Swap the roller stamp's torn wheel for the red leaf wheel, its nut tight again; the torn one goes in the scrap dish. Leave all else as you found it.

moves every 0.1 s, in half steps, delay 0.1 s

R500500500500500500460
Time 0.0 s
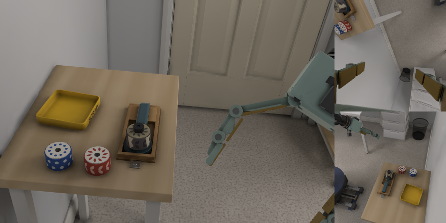C537 R545614346448574457582530451176e574435381

R494500504501504498460
R486500511502508496460
R470500525506514492460
R455500542512520486460
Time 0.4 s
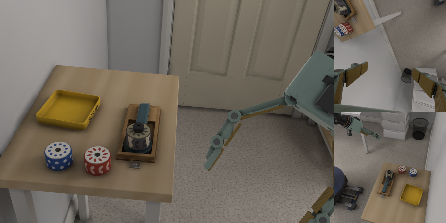C537 R543615347447575459581529449152e575434380

R439498557516526481460
R427498571518532478460
R421496579519536476460
R423496585517538475469
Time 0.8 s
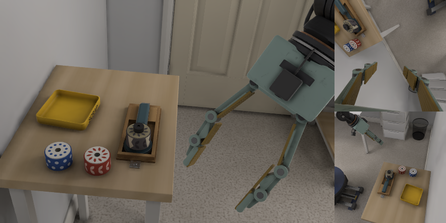C537 R527615362454586478572522435087e583425382

R425496588513542473500
R426496591511544472500
R429496594511538472500
R432496598511530472500
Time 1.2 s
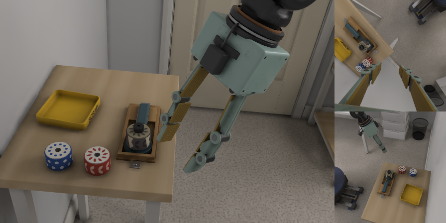C537 R514615378466594494557516419070e584424385

R431494604507530472500
R427488620502540472500
R444498609500544473500
R452500592498546477500
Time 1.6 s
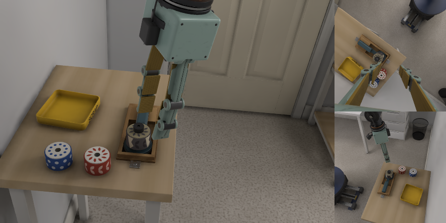C537 R500614399487599502539507408070e578430395

R466502574497542483500
R478502549496532489500
R489500526497518496500
R496500509500508500500
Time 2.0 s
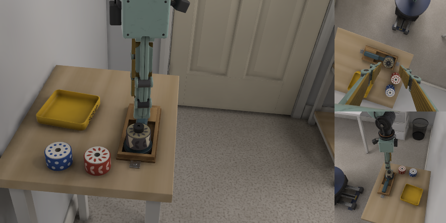C537 R494614413501600500513500401070e571439405

hold
hold
hold
hold
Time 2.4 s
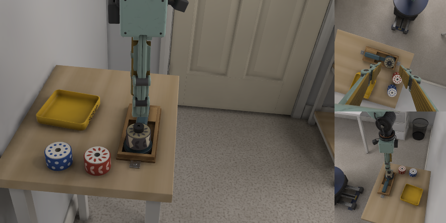C537 R494614413500600500511500401071e570440406

hold
R500504500500500500472
R500516500
R501532503
R500552504
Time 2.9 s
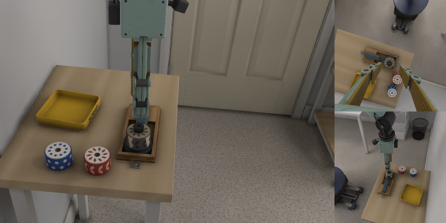C537 R494615413500600500512500401070e570440406

R500564504
R501564503
R501550503
R501532503
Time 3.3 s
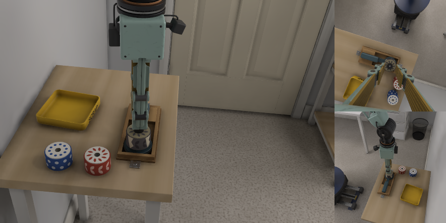C537 R494627414501600500512500401043e564448407

R499520502
R500510500
hold
hold
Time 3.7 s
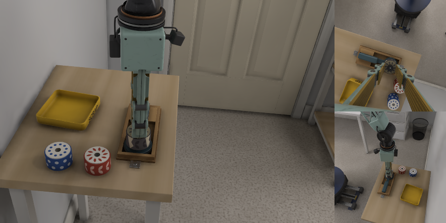C537 R494632414500600500512500401042e562452408

R500498500500500500469
hold
hold
hold
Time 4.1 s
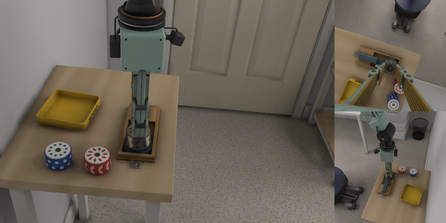C537 R494632414500600500512500401032e562451408

hold
hold
hold
hold
R500500500500466500500
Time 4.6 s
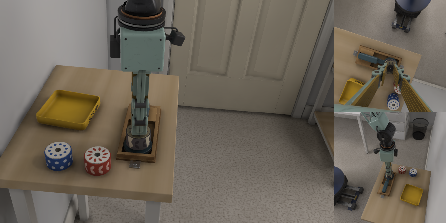C537 R494632414500600500512500401024e562451408

R500500500500432500500
R500500500500418500500
R500500500500418500500
R500500500500416500500
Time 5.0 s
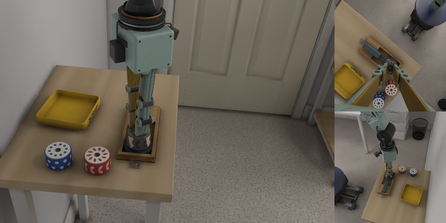C537 R494632414500600500554500416023e562451407

R500500500500414500500
R500500500500416500500
R500500500500416500500
R500500500500416500500
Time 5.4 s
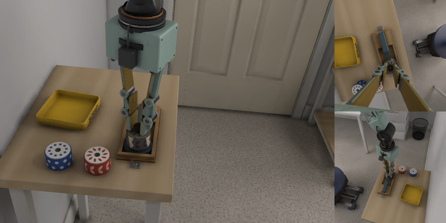C537 R494632414500600500593500463023e562451407

R500500500500418500500
R500500500500418500500
R500500500500416500500
R500500500500416500500
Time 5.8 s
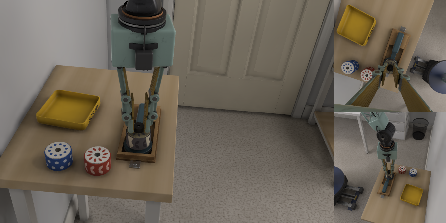C537 R494632414500600500598500522023e562451407

R500500500500416500500
R500500500500418500500
R500500500500418500500
R500500500500416500500
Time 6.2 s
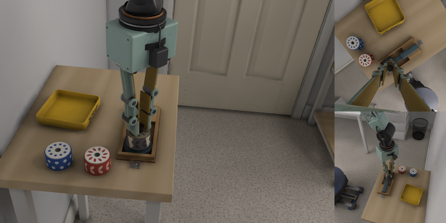C537 R494632414500600500567500574023e562451407

R500500500500416500500
R500500500500416500500
R500500500500418500500
R500500500500418500500
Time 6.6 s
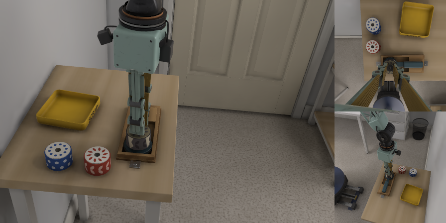C537 R494632414500600500512500599023e562451408

R500500500500416500500
R500500500500416500500
R500500500500416500500
R500500500500418500500
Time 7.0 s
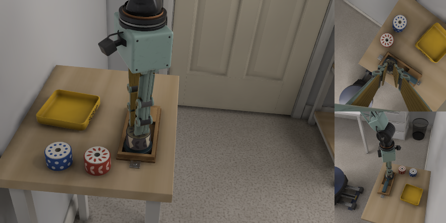C537 R494632414500600500454500589023e562451408

R500500500500416500500
R500500500500416500500
R500500500500416500500
R500500500500416500500
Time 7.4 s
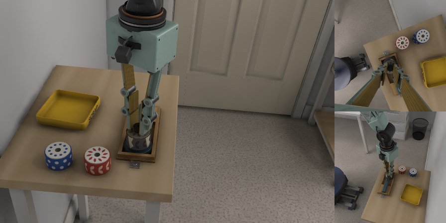C537 R494632414500600500411500546023e562451408

R500500500500418500500
R500500500500418500500
R500500500500416500500
R500500500500416500500
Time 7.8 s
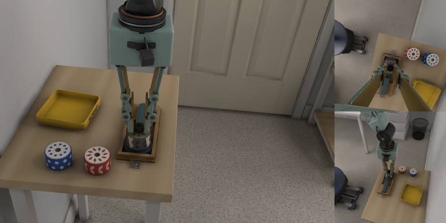C537 R494632414500600500401500487023e562451408

R500500500500416500500
R500500500500418500500
R500500500500418500500
R500500500500416500500
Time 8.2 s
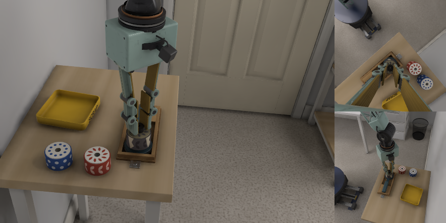C537 R494632414500600500426500433023e562451408

R500500500500416500512
R500500500500438500500
R500500500500468500500
R500500500500512500500
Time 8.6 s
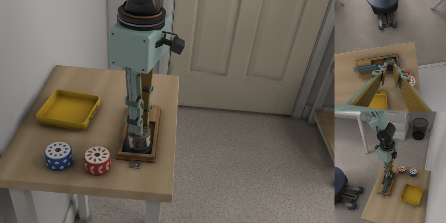C537 R494632414500600500468500405028e562451408

R500500500500554500500
R500500500500580500500
R500500500500586500500
R500500500500586500500
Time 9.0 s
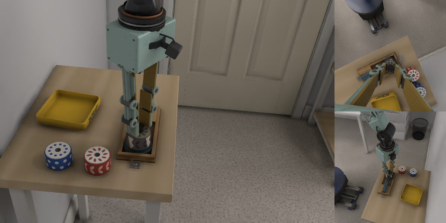C537 R494632414500600500434500425035e562451408

R500500500500586500500
R500500500500586500500
R500500500500584500500
R500500500500584500500
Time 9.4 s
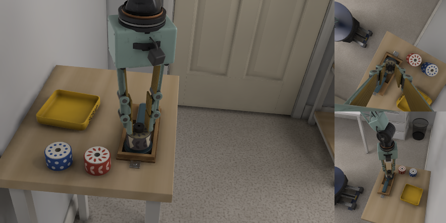C537 R494632414500600500403500477035e562451408

R500500500500586500500
R500500500500586500500
R500500500500586500500
R500500500500586500500
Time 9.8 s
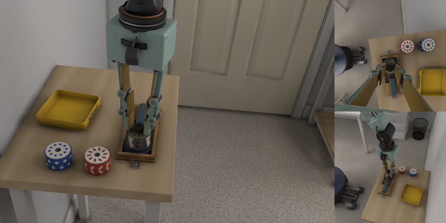C537 R494632414500600500408500539035e562451408

R500500500500584500500
R500500500500584500500
R500500500500586500500
R500500500500586500500
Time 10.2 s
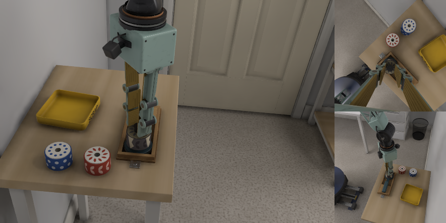C537 R494632414500600500455500589035e562451408

R500500500500586500500
R500500500500584500500
R500500500500584500500
R500500500498584499500
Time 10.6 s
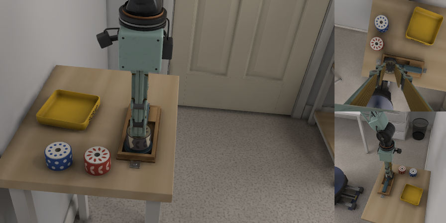C537 R494632414500600500507500600035e562451407

R500500500498586499500
R500500500500586500500
R501500498500586500500
R501500498500584500500
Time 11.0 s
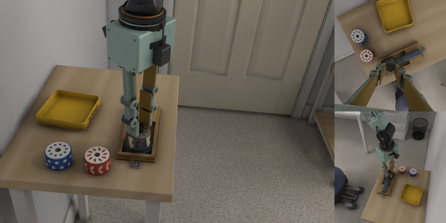C537 R494632414500600500564500576035e562451408

R500500500500584500500
R500500500500586500500
R500500500500586500500
R500500500500586500500
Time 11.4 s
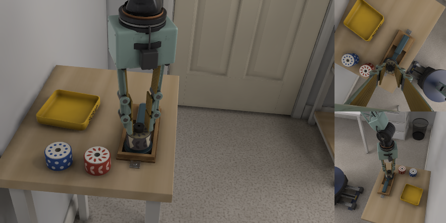C537 R494632414500600500597500524035e562451407

R500500500500586500500
R500500500500584500500
R500500500500584500500
R500500500500586500500
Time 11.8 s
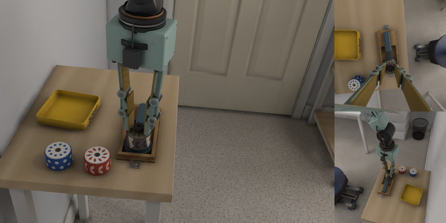C537 R494632414500600500593500464035e562451407

R500500500500586500500
R500500500500586500500
R500500500500584500477
R500500500500564500500
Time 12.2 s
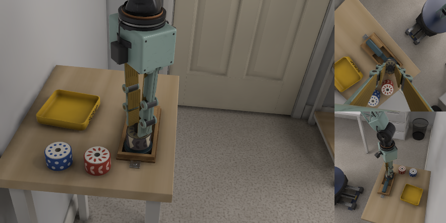C537 R494632414500600500554500416035e562451407

R500500500500534500500
hold
hold
hold
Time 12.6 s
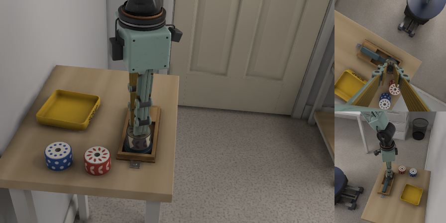C537 R494632414500600500533500406023e562451407

hold
R500500500500466500500
R500500500500430500500
R500500500500414500500
R500500500500414500500
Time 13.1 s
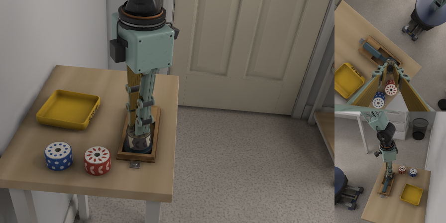C537 R494632414500600500555500416023e562451407

R500500500500416500500
R500500500500414500500
R500500500500414500500
R500500500500414500500
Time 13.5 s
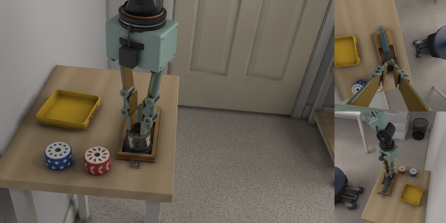C537 R494632414500600500596500472023e562451407

R500500500500414500500
R500500500500414500500
R500500500500414500500
R500500500500416500500
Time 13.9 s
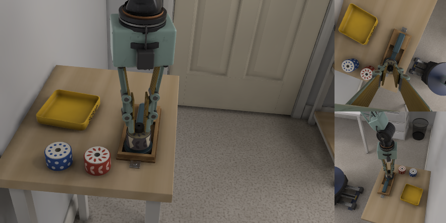C537 R494632414500600500596500526023e562451407

R500500500500416500500
R500500500500414500500
R500500500500414500500
R500500500500414500500
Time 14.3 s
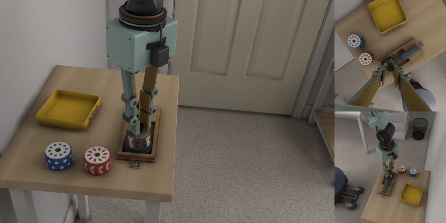C537 R494632414500600500563500578023e562451408

R500500500500414500500
R500500500500414500500
R500500500500416500500
R500500500500414500500
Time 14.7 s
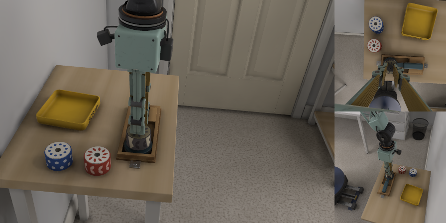C537 R494632414500600500506500600023e562451408

R500500500500414500500
R500500500500414500500
R500500500500414500500
R500500500500416500500
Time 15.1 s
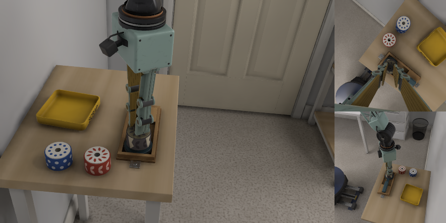C537 R494632414500600500446500584023e562451408

R500500500500414500500
R500500500500414500500
R500500500500414500500
R500500500500416500500
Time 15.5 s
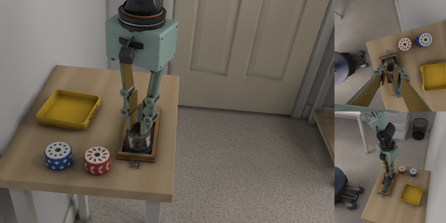C537 R494632414500600500407500537023e562451408

R500500500500414500500
R500500500500414500500
R500500500500414500500
R500500500500414500500
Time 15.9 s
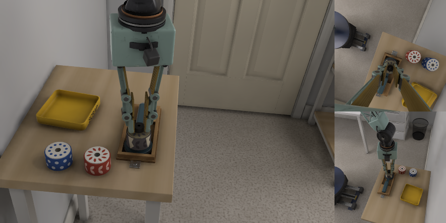C537 R494632414500600500403500475023e562451408

R500500500500414500500
R500500500500416500500
R500500500500432500512
R500500500500464500500
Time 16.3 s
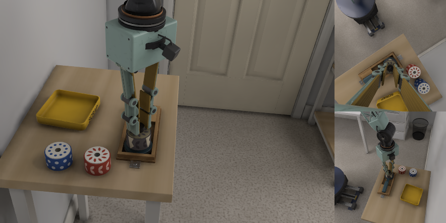C537 R494632414500600500436500423023e562451407

R500500500500506500500
R500500500500550500500
R500500500500578500500
R500500500500586500500
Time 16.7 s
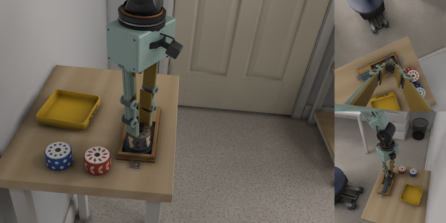C537 R494632414500600500436500423035e562451407

R500500500500586500500
R500500500500586500500
R500500500500586500500
R500500500500586500500
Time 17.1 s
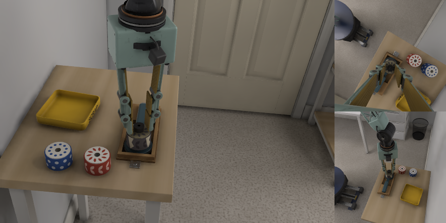C537 R494632414500600500403500475035e562451408

R500500500500586500500
R500500500500584500500
R500500500500584500500
R500500500500586500500
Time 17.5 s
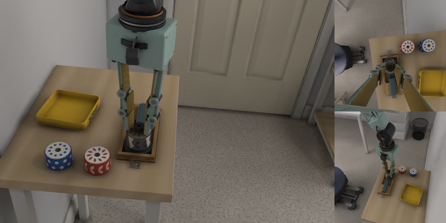C537 R494632414500600500407500537035e562451408

R500500500500586500500
R500500500500586500500
R500500500500586500500
R500500500500586500500
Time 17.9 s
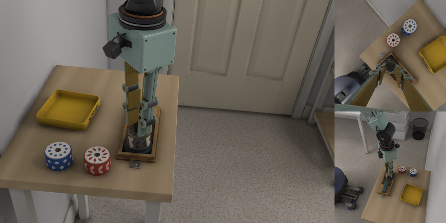C537 R494632414500600500446500584035e562451408

R500500500500584500500
R500500500500584500500
R500500500500586500500
R500500500500586500500
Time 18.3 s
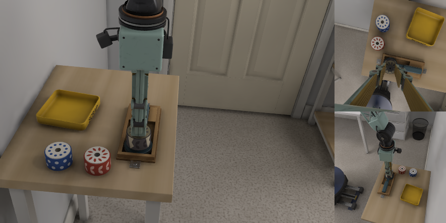C537 R494632414500600500505500600035e562451408

R500500500500586500500
R500500500500586500500
R500500500500584500500
R500500500500584500500
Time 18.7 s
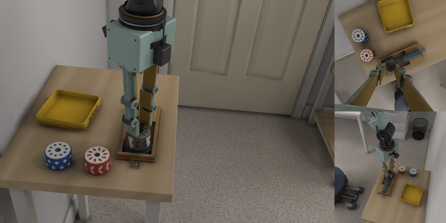C537 R494631414500600500563500577035e562451407

R500500500500586500500
R500500500500586500500
R500500500500586500500
R500500500500584500500
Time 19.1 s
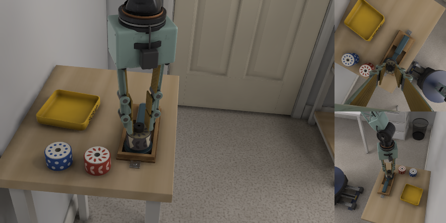C537 R494631414500600500597500526035e562451407

R500500500500584500500
R500500500500586500500
R500500500500586500500
R500500500500586500500
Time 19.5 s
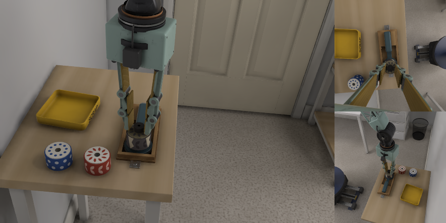C537 R494631414500600500594500465035e562451407

R500500500499586502500
R500500500499586502500
R500500500500580500477
R500500500500552500500
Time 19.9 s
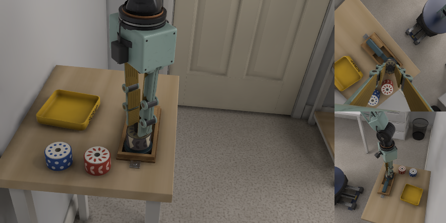C537 R494631414500600500555500416035e562451408

R500500500500522500500
R500500500
hold
hold
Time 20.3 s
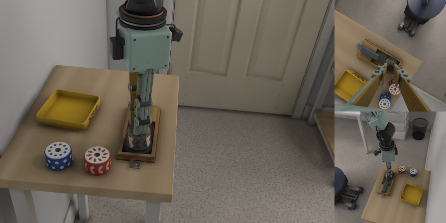C537 R494632414500600500533500406023e562451408

hold
hold
R500500500500466500500
R500500500500430500500
R500500500500414500500
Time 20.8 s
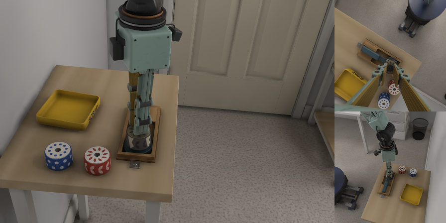C537 R494632414500600500541500409023e562451408

R500500500500414500500
R500500500500416500500
R500500500500416500500
R500500500500414500500
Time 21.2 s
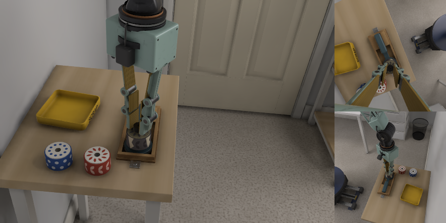C537 R494632414500600500587500450023e562451408

R500500500500414500500
R500500500500414500500
R500500500500414500500
R500500500500414500500
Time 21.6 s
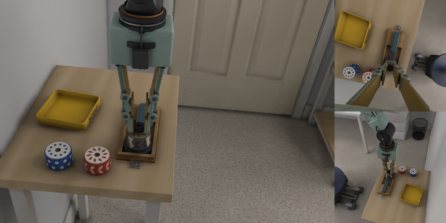C537 R494632414500600500599500510023e562451408

R500500500500414500500
R500500500500416500500
R500500500500416500500
R500500500500414500500
